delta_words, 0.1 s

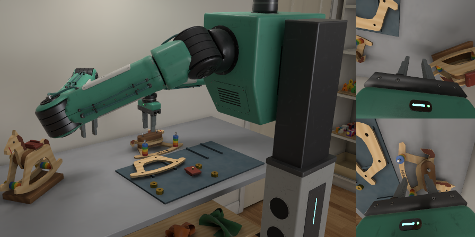R -117 559 1604, 0 100 1, -63 -1 77, 47. L -322 496 1351, 1 100 0, -77 1 -64, 34. Base. Camera 673, 1 31 95, 100 -2 0

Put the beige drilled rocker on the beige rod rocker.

R right 2 down 1 near 56 tipaway 0 L right 0 B500500500
